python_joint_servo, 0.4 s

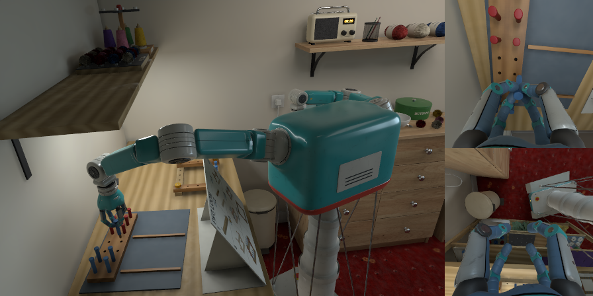R joints 73 46 -59 119 -92 99 147, 366 -136 147, -2 1 -100, -50 87 2, 40, tips 0 -27 123, 27 0 123, 0 26 123, -26 0 123. L joints 73 123 -108 80 -60 65 -104, 186 756 132, 0 0 -100, 41 -91 0, 7, tips 0 9 122, 10 0 122, 0 -11 122, -10 0 122. Torso joints 423. Base. Camera -718 775 792, 81 -38 -44, -45 -89 -5
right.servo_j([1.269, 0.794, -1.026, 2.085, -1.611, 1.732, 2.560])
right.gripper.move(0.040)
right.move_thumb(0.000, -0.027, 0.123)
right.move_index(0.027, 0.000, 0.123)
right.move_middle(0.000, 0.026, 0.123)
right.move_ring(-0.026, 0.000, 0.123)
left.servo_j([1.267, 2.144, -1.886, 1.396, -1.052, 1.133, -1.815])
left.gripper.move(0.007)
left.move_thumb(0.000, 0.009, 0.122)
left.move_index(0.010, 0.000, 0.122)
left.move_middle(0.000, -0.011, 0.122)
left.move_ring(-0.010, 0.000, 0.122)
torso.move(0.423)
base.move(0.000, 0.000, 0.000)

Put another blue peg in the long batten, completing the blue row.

right.move_ring(-0.027, 0.000, 0.123)
left.servo_j([1.237, 2.150, -1.721, 1.691, -1.198, 1.136, -1.464])
left.gripper.move(0.000)
left.move_thumb(0.000, -0.005, 0.113)
left.move_index(-0.011, 0.000, 0.108)
left.move_middle(0.000, 0.010, 0.108)
left.move_ring(0.010, 0.000, 0.109)
base.move(0.000, 0.000, 0.001)
